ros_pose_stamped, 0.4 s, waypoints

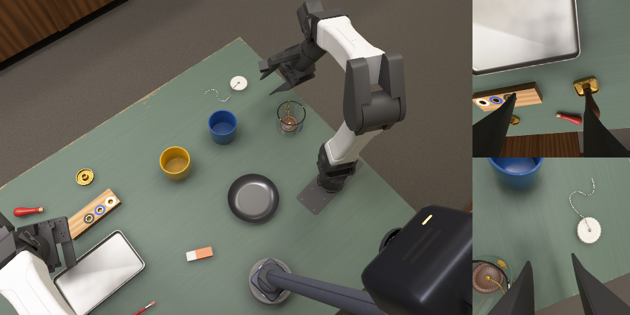R 333 -349 105, 35 28 -90, 93 -20 30, 44. L 351 310 109, 34 -12 -93, 49 87 6, 75. Camera -41 150 1008, 29 -29 -91, -72 -70 0
right_pose: {position: {x: 0.3328, y: -0.3494, z: 0.1048}, orientation: {x: 0.740, y: 0.633, z: 0.228, w: 0.007}}
right_gripper: {position: 0.0438}
left_pose: {position: {x: 0.3509, y: 0.3101, z: 0.1087}, orientation: {x: 0.254, y: 0.949, z: -0.016, w: 0.184}}
left_gripper: {position: 0.0750}

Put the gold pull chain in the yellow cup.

right_pose: {position: {x: 0.3295, y: -0.3850, z: 0.0819}, orientation: {x: 0.613, y: 0.775, z: 0.152, w: -0.030}}
right_gripper: {position: 0.0278}
